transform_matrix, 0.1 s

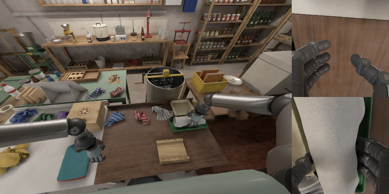R 516 -430 77, 14 -1 -99, -99 -1 -14, 64, tips 0 -52 145, 23 29 147, 0 30 147, -23 30 147. L 333 256 118, 0 0 -100, 100 0 0, 33, tips 0 26 145, 23 -25 147, 0 -25 147, -23 -25 147. Base. Camera 135 -10 818, 68 -7 -73, -11 -99 0
right matrix: 0.007 -0.991 0.137 0.516 -1.000 -0.008 -0.008 -0.430 0.009 -0.137 -0.991 0.077; gripper: 0.064; thumb: 0.000 -0.052 0.145; index: 0.023 0.029 0.147; middle: 0.000 0.030 0.147; ring: -0.023 0.030 0.147
left matrix: -0.001 1.000 -0.001 0.333 1.000 0.001 -0.002 0.256 -0.002 -0.001 -1.000 0.118; gripper: 0.033; thumb: 0.000 0.026 0.145; index: 0.023 -0.025 0.147; middle: 0.000 -0.025 0.147; ring: -0.023 -0.025 0.147
base: 0.000 0.000 0.000

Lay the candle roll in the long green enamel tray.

right matrix: 0.007 -0.990 0.140 0.517 -1.000 -0.008 -0.010 -0.437 0.011 -0.140 -0.990 0.071; gripper: 0.049; thumb: 0.000 -0.034 0.144; index: 0.023 0.020 0.145; middle: 0.000 0.020 0.145; ring: -0.023 0.021 0.145
left matrix: -0.001 1.000 -0.001 0.333 1.000 0.001 -0.003 0.256 -0.003 -0.001 -1.000 0.118; index: 0.023 -0.024 0.147; middle: 0.000 -0.024 0.147; ring: -0.023 -0.024 0.147
